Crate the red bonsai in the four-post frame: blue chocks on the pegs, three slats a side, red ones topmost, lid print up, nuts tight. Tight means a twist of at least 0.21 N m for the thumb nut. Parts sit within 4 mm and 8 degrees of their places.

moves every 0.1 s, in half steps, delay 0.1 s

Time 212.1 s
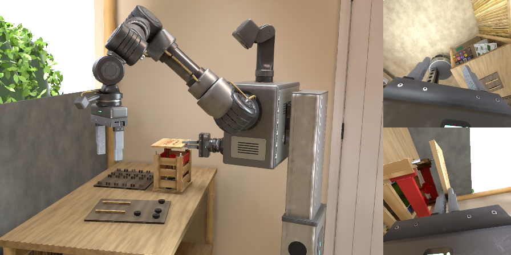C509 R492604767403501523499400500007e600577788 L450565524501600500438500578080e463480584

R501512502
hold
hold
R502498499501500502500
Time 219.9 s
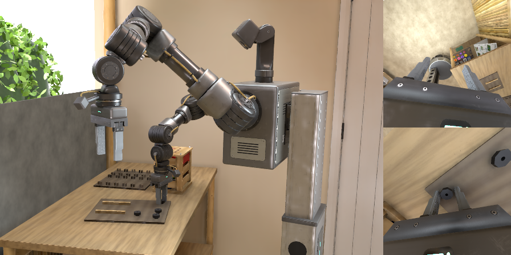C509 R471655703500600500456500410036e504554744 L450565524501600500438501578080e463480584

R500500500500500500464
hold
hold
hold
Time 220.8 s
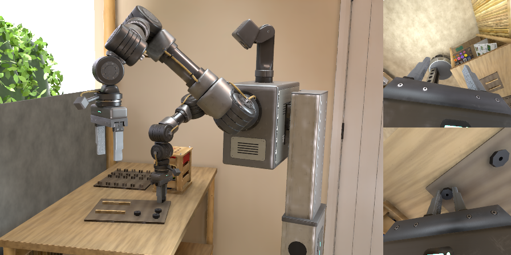C509 R471652703500600500456500410026e504554745 L450565524501600500438501578080e463480584

R513422534500488500500
R517418551500482500500
R522418562499478498500
R524418570499478498500
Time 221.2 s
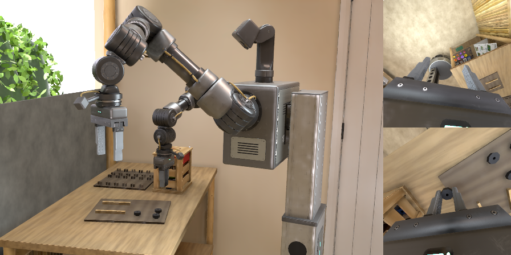C509 R474636711499600500465500406026e508542752 L450565524501600500438500578080e463480584

R524420570500476500500
R524418568500476500500e550416543
R524420568500476500500e552414536
R524420568501476497500
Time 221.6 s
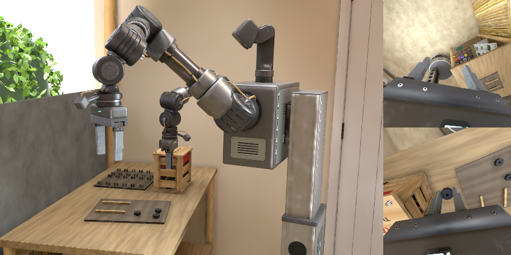C509 R479617727499600500483500401026e520523765 L450565524501600500438501578080e463479584

R524424570499476498500
R525428578500474500500
R528436586500472500500
R532446590502470499500
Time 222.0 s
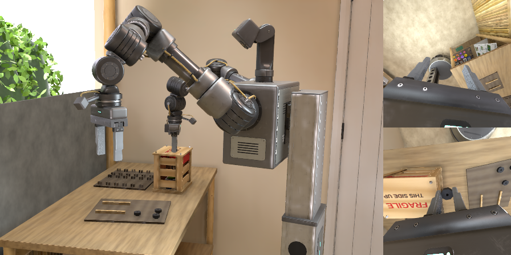C509 R485602742500600500501500400026e534513773 L450565524501600500438501578080e463480584

R534458594502470499500
R533472599500466500500e565482531
R534484601500466500500
R533492603500464500500
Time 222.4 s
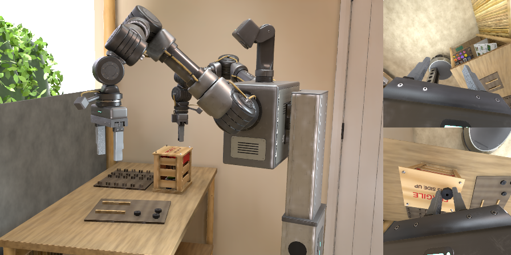C509 R491596762500600499524500403026e547509780 L450565524501600500438500578080e463480584

R535500602502464499500
R534504601502466499500
R531508593502468499500
R524516568500476500500
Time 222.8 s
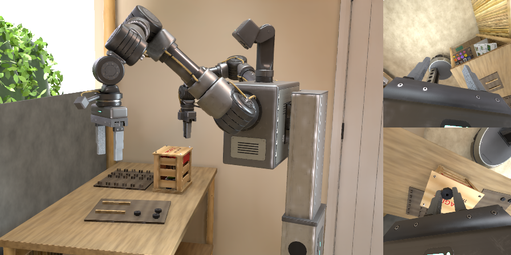C509 R498596782500600500546500411026e557511785 L450565524501600500438500578080e463480584

R513524540500486500500
R505520518502494499500
hold
hold
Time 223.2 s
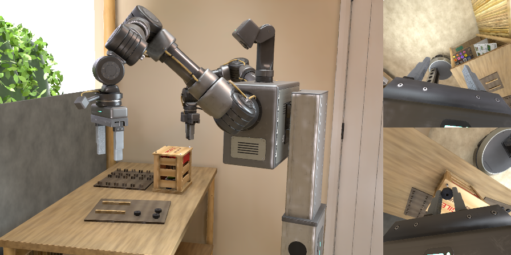C509 R500600788500600500552500414026e558513786 L450565524501600500438501578080e463480584

hold
R502500499
R502508499
R503524501
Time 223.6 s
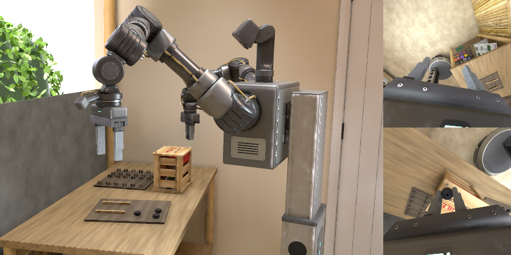C509 R500600787500600500552500414026e558513786 L450565524501600500438500578080e463480584

R502534499e500512504
R504536499e500514504
R502530499e501512504
R502526499499500503500
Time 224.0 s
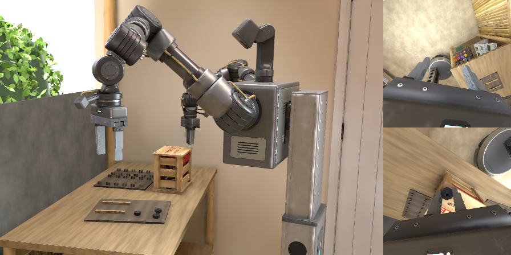C509 R501607787500600500552500414026e558517787 L450565524501600500438501578080e463480584

R500514500
R502506499500500500500
hold
hold
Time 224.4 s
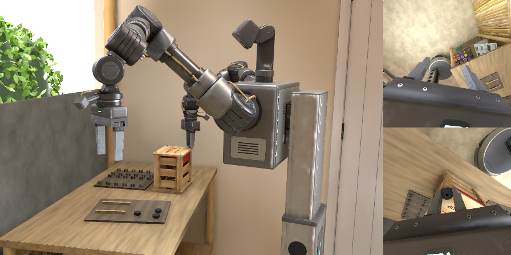C509 R501609787500600500552500414026e558518787 L450565524501600500438501578080e463480584

R500500500500544500500
R500500500500590500500
R500500500500614500500
R500500500500614500500e501510504
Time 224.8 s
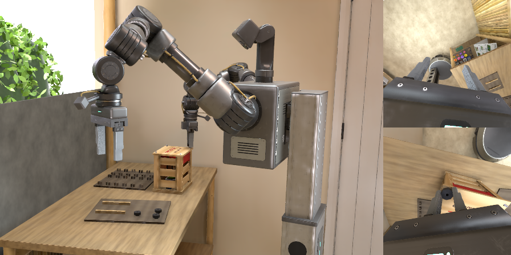C509 R501609787500600500505500400026e559520788 L450565524501600500438501578080e463480584

R500500500500616500500
R500500500500616500500
R501500502500616500500
R501500502500616500500e497502499
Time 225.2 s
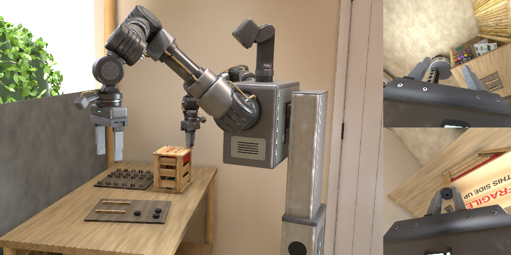C509 R501609787500600500439500421026e559522789 L450565524501600500438501578080e463479584

R501500502500616500500e497492497
R500500500500616500500
R500500500500616500500e498504501
R501500502500614500500e499494498
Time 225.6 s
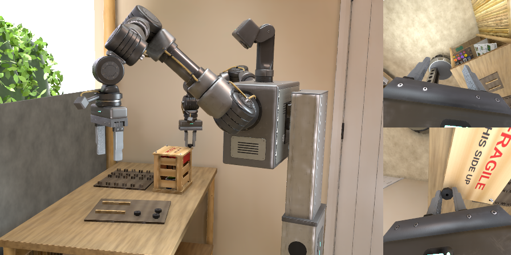C509 R500609787500600500400500499026e559523789 L450565524501600500438501578080e463479584

R501500502500616500500
R501500502500616500500
R500500500500618500500e502494499
R502500499500616500500
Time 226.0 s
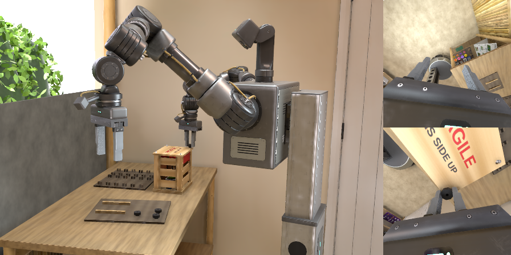C509 R500609787500600500430500572026e558523789 L450565524501600500438501578080e463480584

R502500499500616500500
R502500499500614500500e503500501
R500500500500616500500e499492498
R500500500500616500500
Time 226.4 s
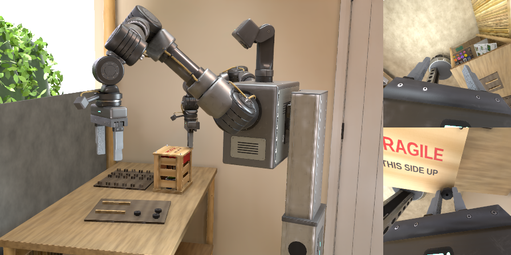C509 R501609787501600500504500600026e558522788 L450565524501600500438501578080e463479584

R500500500500616500500e503510503
R500500500500608500500e503502501
R502500499500570500500
R502500499500530500500
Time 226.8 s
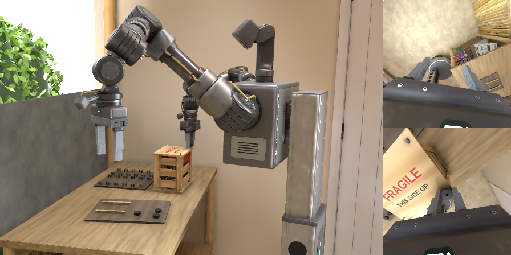C509 R501609787500600500567500574026e558523789 L450565524501600500438501578080e463479584

hold
hold
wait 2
R500500500500454500512
R500500500500408500500e499486496
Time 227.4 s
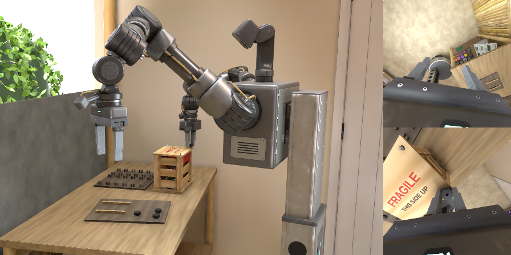C509 R501609787500600500569500572026e558523789 L450565524501600500438501578080e463479584

R500500500500384500500
R500498500500382500500
R500500500500380500500e500482496
R500500500500382500500
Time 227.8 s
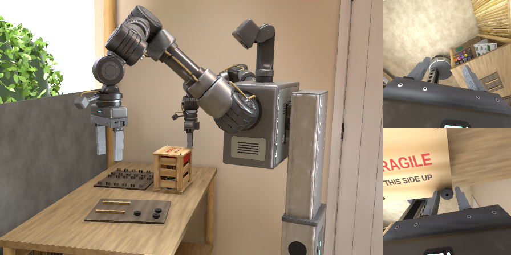C509 R501609787501600500505500600038e558521788 L450565524501600500438501578080e463480584

R500500500500382500500
R500498500500380500500
R500498500500382500500
R500500500500382500500
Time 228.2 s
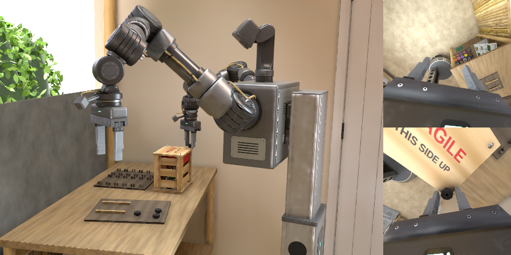C509 R501609787500600500422500563038e557517787 L450565524501600500438501578080e463479584

R500500500500382500500e503502501
R500500500500382500500
R502500499500382500500
R500500500500382500500e503506503
